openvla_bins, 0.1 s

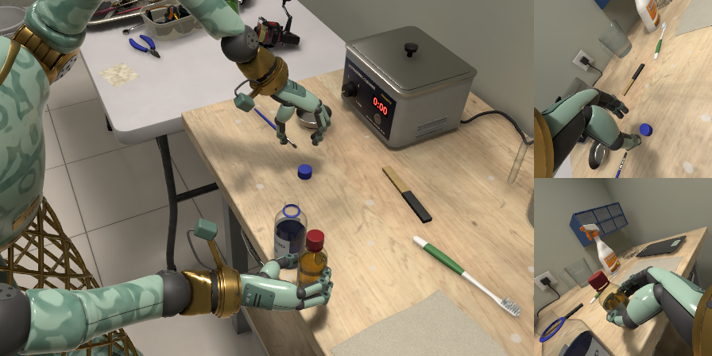R 61 123 738, 61 -29 74, 77 45 -46, 32, tips 12 16 104, 18 60 105, 3 61 106. L 56 -68 910, -1 72 69, -100 5 -7, 40, tips 13 -13 105, 20 -66 105, 6 -65 105. Camera 675, 0 -72 -69

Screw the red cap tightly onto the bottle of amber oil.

134 126 131 128 129 126 53 128 128 128 128 128 128 128 128 128 130 130 130 127 114 113 126 128 128 128 128 128 128 128 128 128
